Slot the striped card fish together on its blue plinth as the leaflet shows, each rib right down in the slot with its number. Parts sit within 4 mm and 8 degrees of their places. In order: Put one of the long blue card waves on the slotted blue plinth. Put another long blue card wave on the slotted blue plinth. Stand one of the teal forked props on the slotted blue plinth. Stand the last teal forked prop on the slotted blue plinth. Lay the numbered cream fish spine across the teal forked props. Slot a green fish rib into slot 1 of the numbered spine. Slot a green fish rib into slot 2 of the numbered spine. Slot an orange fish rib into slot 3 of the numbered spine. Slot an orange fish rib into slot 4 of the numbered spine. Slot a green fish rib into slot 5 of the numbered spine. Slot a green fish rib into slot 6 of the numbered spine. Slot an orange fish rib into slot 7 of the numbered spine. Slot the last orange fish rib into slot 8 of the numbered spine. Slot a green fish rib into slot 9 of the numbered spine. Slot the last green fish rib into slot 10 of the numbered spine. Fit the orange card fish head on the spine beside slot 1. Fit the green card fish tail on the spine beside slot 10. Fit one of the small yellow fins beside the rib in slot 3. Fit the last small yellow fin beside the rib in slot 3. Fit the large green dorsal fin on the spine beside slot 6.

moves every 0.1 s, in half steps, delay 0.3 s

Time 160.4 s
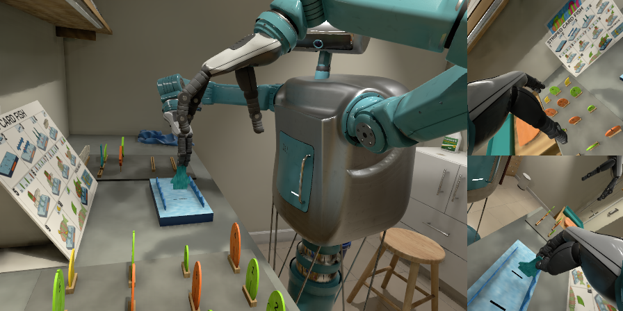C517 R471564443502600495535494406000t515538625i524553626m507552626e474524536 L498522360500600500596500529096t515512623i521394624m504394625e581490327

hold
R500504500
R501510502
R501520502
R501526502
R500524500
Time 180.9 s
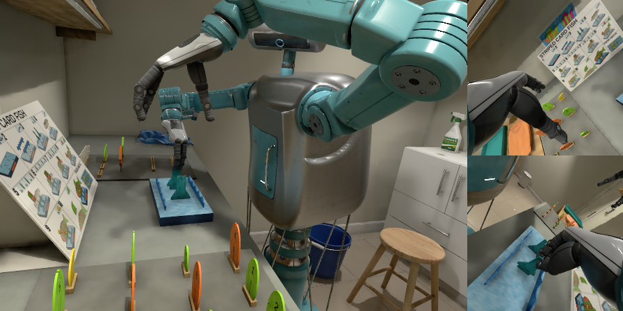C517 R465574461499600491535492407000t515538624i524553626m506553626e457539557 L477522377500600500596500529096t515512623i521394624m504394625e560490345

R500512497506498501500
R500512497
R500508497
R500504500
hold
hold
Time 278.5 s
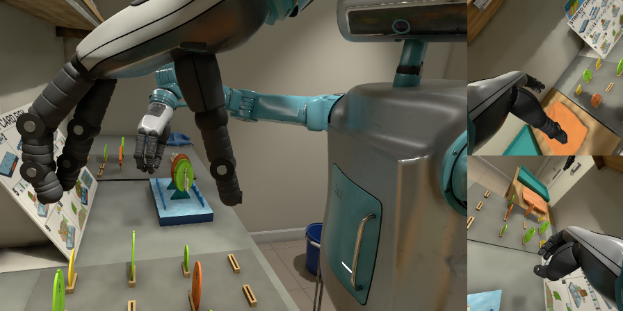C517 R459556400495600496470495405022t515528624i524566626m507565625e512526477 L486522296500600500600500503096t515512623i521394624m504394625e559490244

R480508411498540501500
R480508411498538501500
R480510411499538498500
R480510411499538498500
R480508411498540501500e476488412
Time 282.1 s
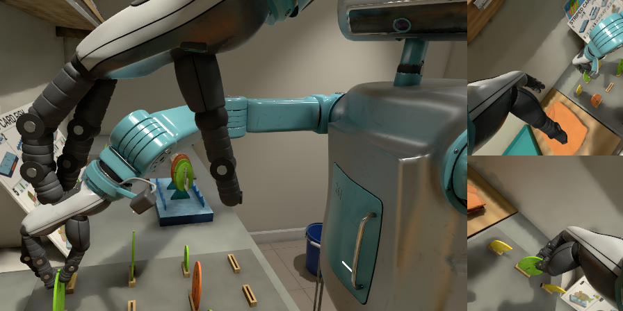C517 R445575335494600498405494470000t515537624i524551626m507552625e498526412 L486522296500600500600500503096t515512623i521394624m504394625e559490243

R499498498
R497494500
R497488500
R497482500
R499474498
R500466500
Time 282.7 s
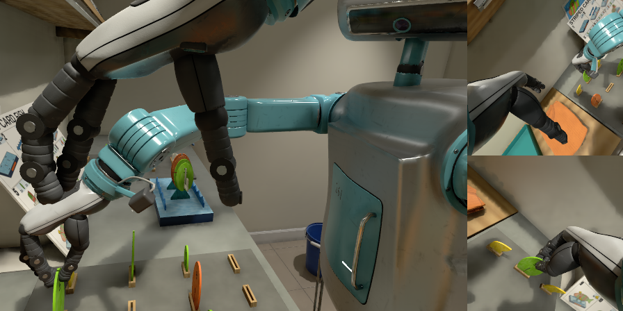C517 R444574335494600498405494470000t515536624i524551626m507551625e498525412 L486522296500600500600500503096t515512623i521394624m504394625e559490243

R500464500
R500470500
R500478500
R500488500
hold
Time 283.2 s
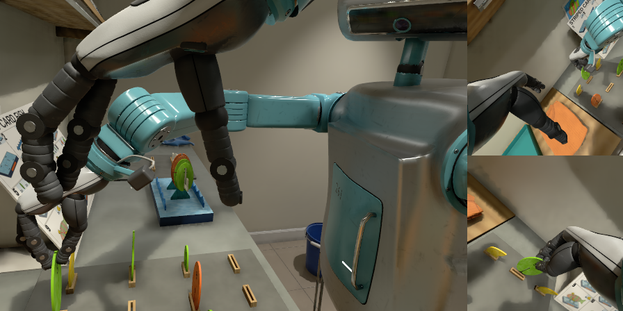C517 R444566335494600498405494470000t515536624i524551626m507552625e498522412 L486522296500600500600500503096t515512623i521394624m504394625e559490243

hold
Re499492498
Re499476498
Re501464502
R500498500e504458502
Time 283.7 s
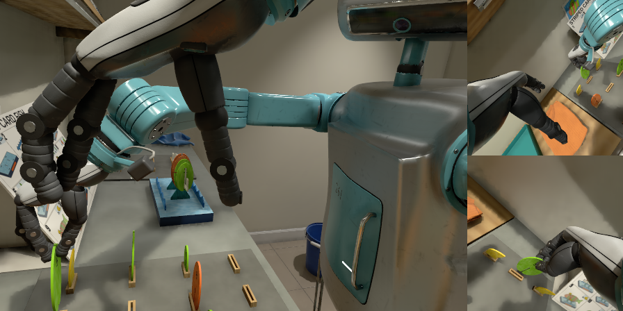C517 R444565335494600498405494470000t515536624i524551626m507552625e498520412 L486522296500600500600500503096t515512623i521394624m504394625e559490243

Re506456498
Re506462495
hold
hold
R501486507498498501500
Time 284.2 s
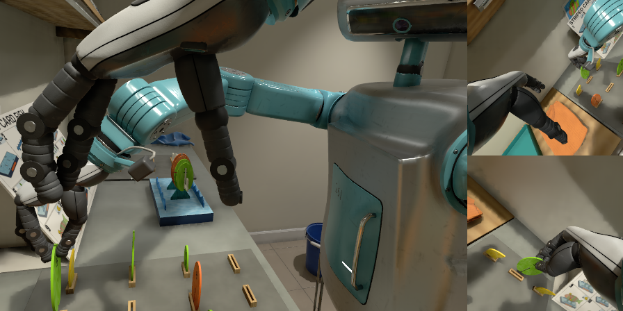C517 R444564335494600498405494470000t515536624i524551626m507552625e499510411 L486522296500600500600500503096t515512623i521394624m504394625e559490243

R502470516498494501500e493494526
R506446526500490500500e494476538
R509428537502486499500e497460548
R509410544500482500500e500450558
R509404547500480500500
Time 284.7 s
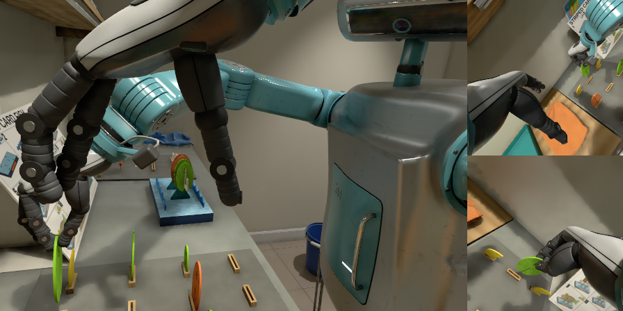C517 R445559338494600498406493467000t515536624i524551626m507552625e498507416 L486522296500600500600500503096t515512623i521394624m504394625e559490243

R510406548500480500500
R511414553502480499500
R513432561502476499500t501505499
R515454570502472499500
R515478580500468497500
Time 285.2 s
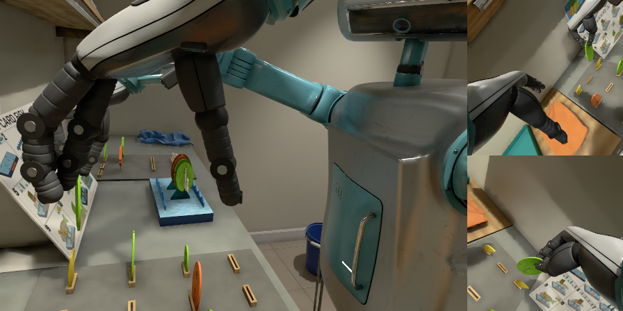C517 R448535350494600497413493451000t515536624i524551626m507552625e500497432 L486522296500600500600500503096t515512623i521394624m504394625e559490243

R516494587499464498500e512520595
R517500592500462500500e518520593
R518500593502462499500
R519502592500464497500
R519504592500464497500
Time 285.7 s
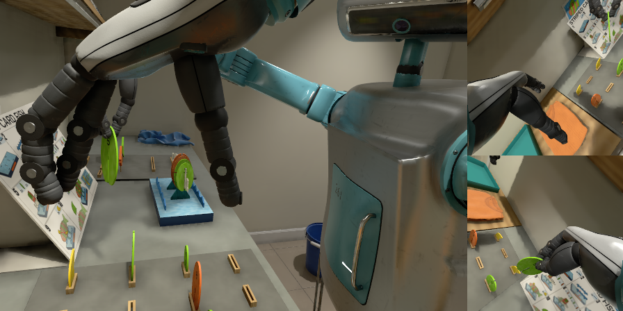C517 R452528371495600495432493427000t515537624i524551626m507552625e503499454 L486522296500600500600500503096t515512623i521394624m504394625e559490243

R517504592502462499500
R517502592502462499500
R517502592500462497500
R519502592500462497500e524518540
R518502590502462499500e527514537
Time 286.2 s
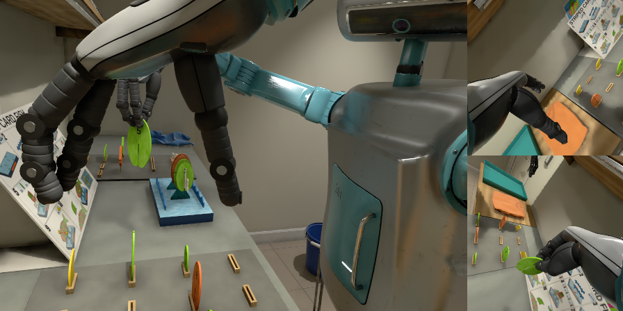C517 R457528395496600494459493409000t515537624i524551626m507552625e509507472 L486522296500600500600500503096t515512623i521394624m504394625e559490243

R518502590502462499500e520512528
R517502592502464499500e519510523
R517504592500464497500e515508519
R518502593500462497500e510504513
R518504593502462499500e507504509
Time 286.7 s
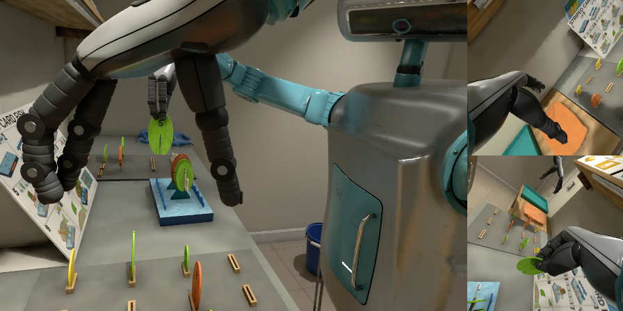C517 R462529419498600494492493401000t515537624i524551626m507552625e516511481 L486522296500600500600500503096t515512623i521394624m504394625e559490243

R517504589502464499500e505500506
R517508586503466498500e502500503
R512522570503472498500e502504503
R509536549502478499500
R506544526502488499500
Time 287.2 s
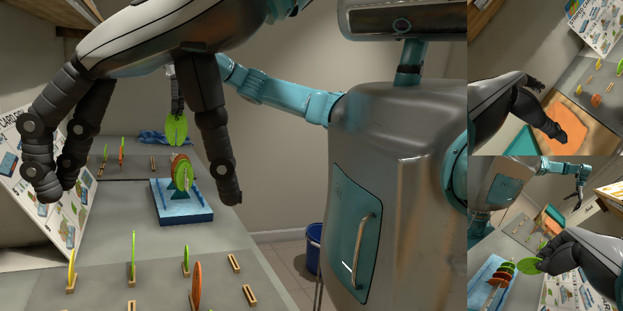C517 R467529443500600493525493403000t515537624i524551626m507552625e519512485 L486522296500600500600500503096t515512623i521394624m504394625e559490243

R502544512
R500534503
R500522500
R500510500
hold
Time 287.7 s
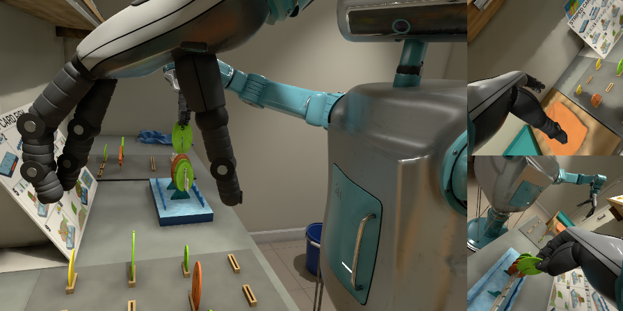C517 R469539450502600494534494406000t515537624i524551626m507552625e520516487 L486522296500600500600500503096t515512623i521394624m504394625e559490243

hold
R500500500
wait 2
R500502500501502502500
R498504501502506503500
R498510501502508503500
R497514500501508504500
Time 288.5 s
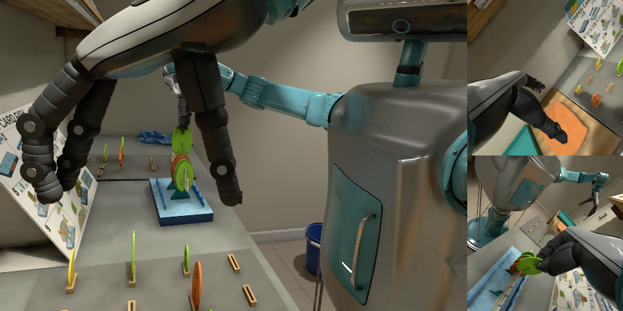C517 R469540450501600494534494406000t515537624i524551626m507552625e521517487 L486522296500600500600500503096t515512623i521394624m504394625e559490243

R497520500
R500524500
R501532502
R500534500
R500530500
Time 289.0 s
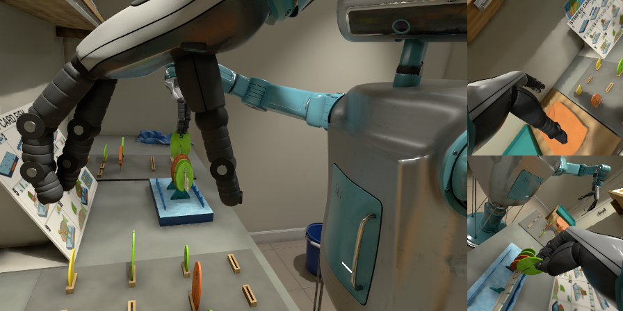C517 R468544450499600495529496404000t515537624i524551626m507552625e523519489 L486522296500600500600500503096t515512623i521394624m504394625e559490243

R500520500
R500510500
hold
hold
hold
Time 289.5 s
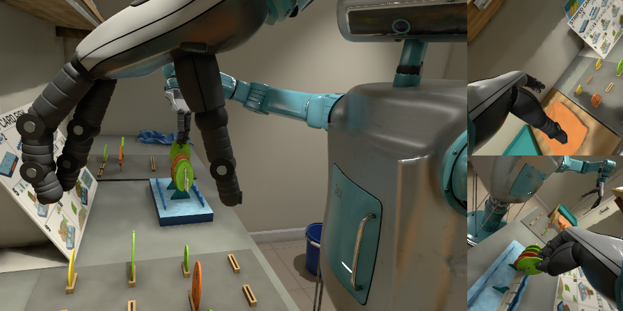C517 R468551450498600495529496404000t515537624i524551626m507552625e524521490 L486522296500600500600500503096t515512623i521394624m504394625e559490243

hold
R497500500502500496500
R493502498505500493500
R489502496505500491500
R490504497505500491500
R495506497502500493500
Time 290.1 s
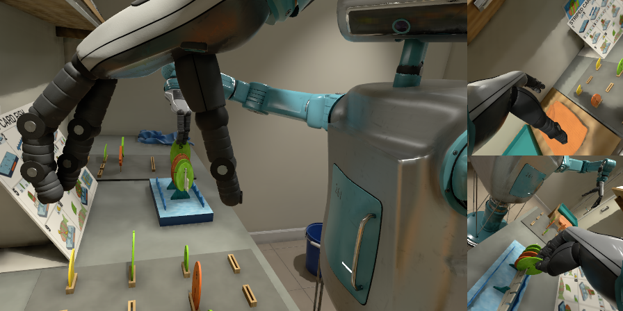C517 R468551450501600497529497404000t515537624i524551626m507552625e522521489 L486522296500600500600500503096t515512623i521394624m504394625e559490243

R498506497
R500506497
R500508497
R502508499
R500510500
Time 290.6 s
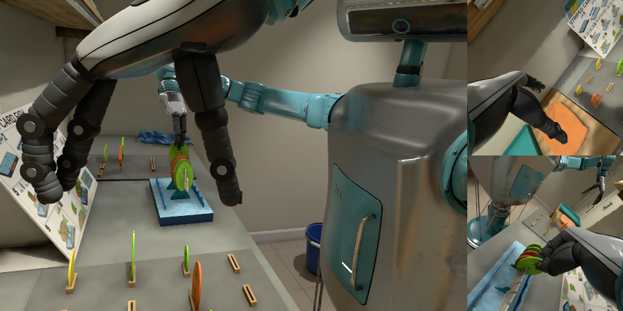C517 R466552449506600499529497404000t515537624i524551626m507552625e519521486 L486522296500600500600500503096t515512623i521394624m504394625e559490243

R501508502500500503500
R504506502498500504500
R508504504498500507500
R508504504496500508500
R507502502498500507500
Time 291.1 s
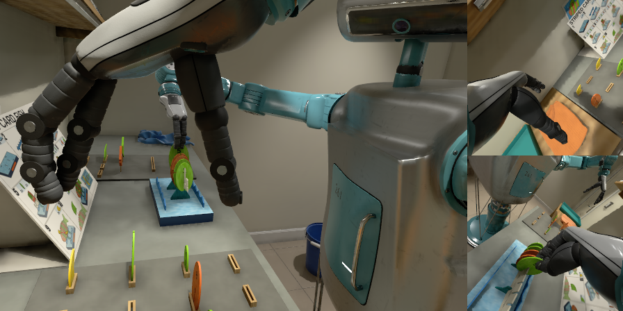C517 R467554449504600498529497404000t515537624i524551626m507552625e521522487 L486522296500600500600500503096t515512623i521394624m504394625e559490243

hold
hold
hold
hold
R500512500t501502500i500499500m500499500
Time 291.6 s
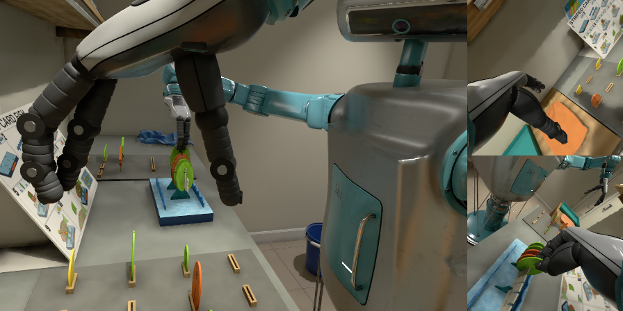C517 R468555450500600497529497404000t515537624i524551626m507552625e523523490 L486522296500600500600500503096t515512623i521394624m504394625e559490243

R498522501t499500500i500499500m500499500
R498522501t500499500i500501500m500501500e504500502
Rt500498500i500502500m500502500
R500498503t500498500i501506501m500503500
R498492504t500498500i500503500m500503500
R500484503t500496499i500511500m500507499
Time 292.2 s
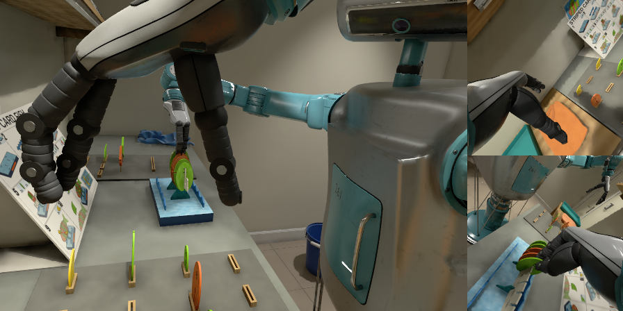C517 R468558450500600497529497404002t515535625i524550626m507553626e524523490 L486522296500600500600500503096t515512623i521394624m504394625e559490243

R500482500t500498499i501511500
R500486500t500501500i501512500
R500492500i501504499m499501500
Ri500499499
Ri500498500
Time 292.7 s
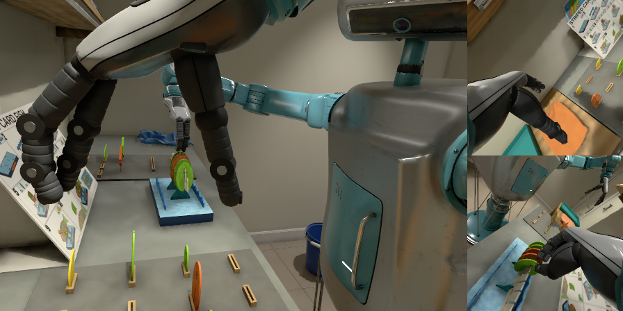C517 R468555450500600497529497404014t515532624i524561626m507561625e523522490 L486522296500600500600500503096t515512623i521394624m504394625e559490243

hold
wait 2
R499494496500502500500t500495500i500505500m500505501
R498488488500506500500
R499488473498514501500m500504500
R498494456497522500500
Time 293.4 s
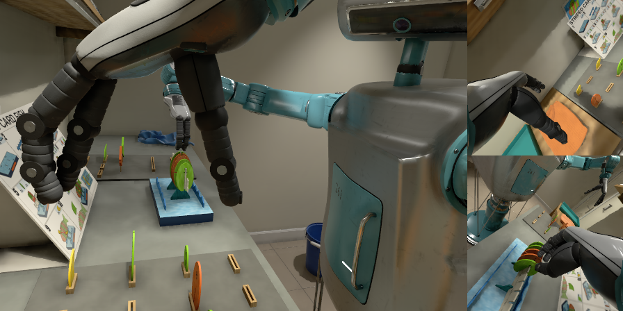C517 R468554450500600497529497404014t515532625i524562626m506562625e523522490 L486522296500600500600500503096t515512623i521394624m504394625e559490243

R497500441499532498500
R497506431500536500500
R496508427498538501500
R496510427498540501500
R496510427497540500500e501496502
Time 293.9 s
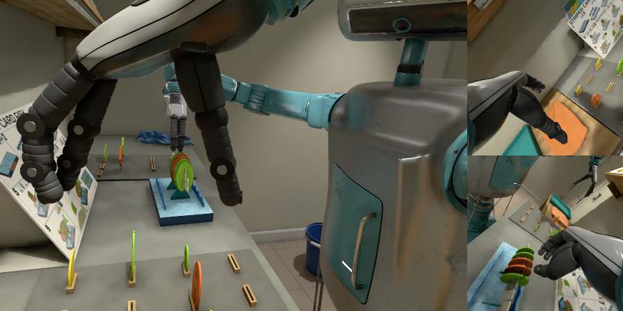C517 R467553438499600497507497400022t515528625i524565626m506566625e524522490 L486522296500600500600500503096t515512623i521394624m504394625e559490243

R497510426497538500500
R497508426498538501500
R497508426498540501500
R496508427498540501500
R496510427498538501500
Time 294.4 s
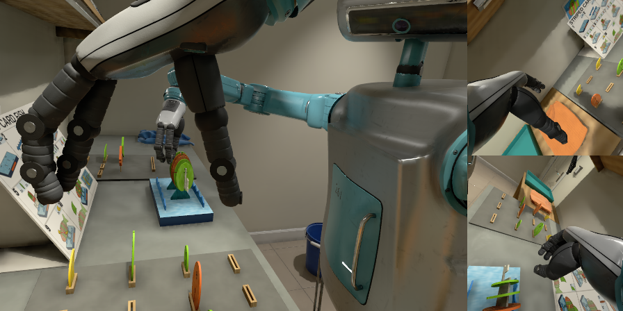C517 R466556418498600497472496404022t515528625i524565626m506566625e523522489 L486522296500600500600500503096t515512623i521394624m504394625e559490243

R497510426497538500500
R497508426497540500500e466488463
R496508427498540501500e461486454
R496508427498538501500e458490447
R496510427498538501500
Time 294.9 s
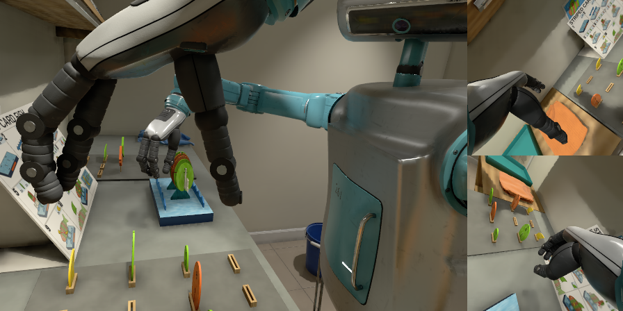C517 R464558399497600497441495420022t515528625i524565626m506566625e516520482 L486522296500600500600500503096t515512623i521394624m504394625e559490243

R496508427498540501500
R497508426498540501500
R497510426498540501500
R495514430497538500500
R497516436497534500500
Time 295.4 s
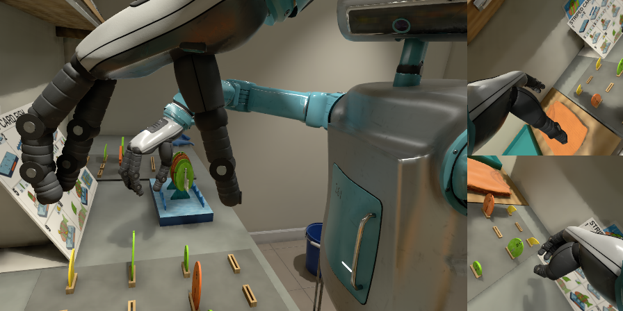C517 R463560380495600497417494445022t515528625i524565626m506566625e504519466 L486522296500600500600500503096t515512623i521394624m504394625e559490243

R497526451498526501500e482504435
R497536467501516502500
R498534484500508500500
R499528496
R498514501
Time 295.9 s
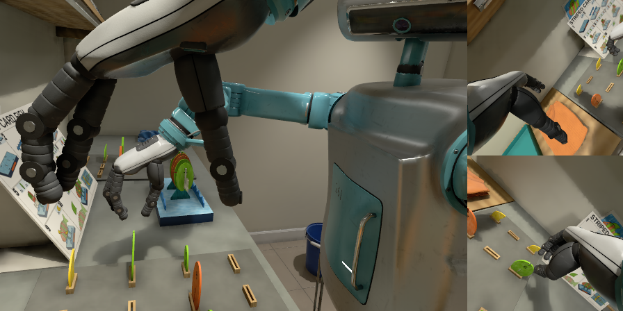C517 R462566365494600498405494469022t515528625i524565626m506566625e498520447 L486522296500600500600500503096t515512623i521394624m504394625e559490243

hold
R500500500
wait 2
R500506500t500507500i500494500m500495500
R500514500501500502500
R500522500t500507500i500493500m500495500
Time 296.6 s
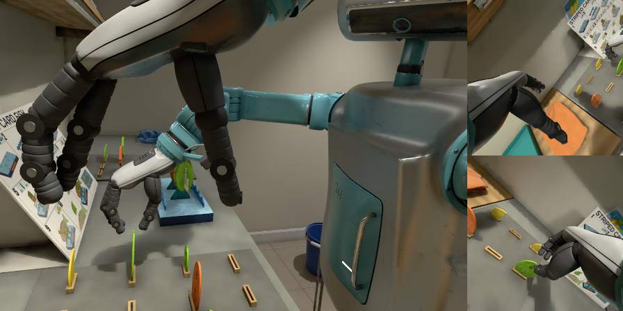C517 R462570365495600498405494470022t515528625i524565626m506566625e497522446 L486522296500600500600500503096t515512623i521394624m504394625e559490243

R500524500t500506500i500493500m500495500
R498520501t500506499i500493499m500495500
R498514501t500506499i500493499m500495500
R500508500t500505500m500495500
Rt500499500i499499500m500495500
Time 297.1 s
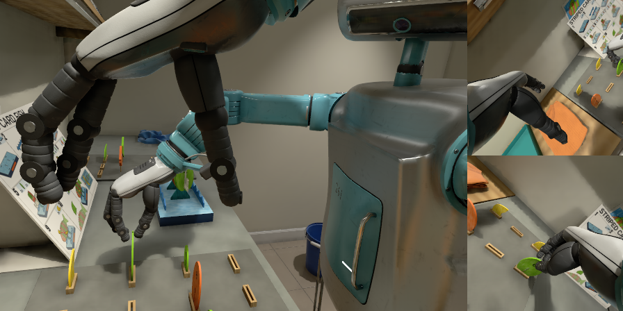C517 R461574365494600498405494470003t515538625i524555626m506557625e497525446 L486522296500600500600500503096t515512623i521394624m504394625e559490243

Rt500503499i498497499m500499499
Rt501506498
hold
Rt501505498
hold
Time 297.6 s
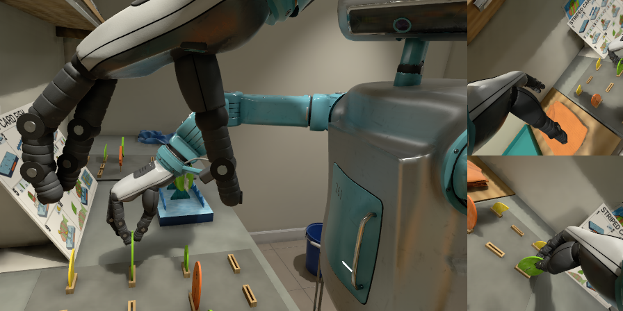C517 R461575365494600498405494470000t515539625i524553626m506554625e498526446 L486522296500600500600500503096t515512623i521394624m504394625e559490243

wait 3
R497496500
R497488500
R497480500
R500466500502498499500
R501452504
R500438513509496495500e500452503
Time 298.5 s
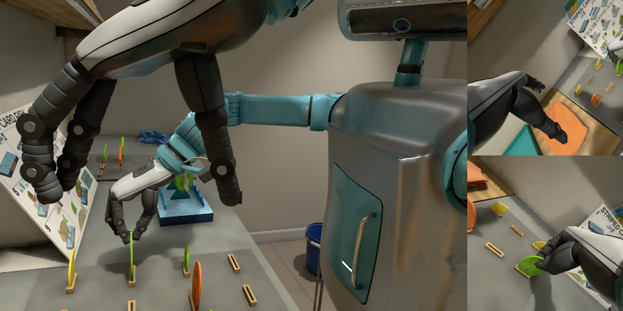C517 R461574365494600498405494470000t515539624i524554626m506555625e497525446 L486522296500600500600500503096t515512623i521394624m504394625e559490243

R500430523517494492500
R499424534526490487500
R500422541532488485500
R499422544533486484500
R500424546529486482500
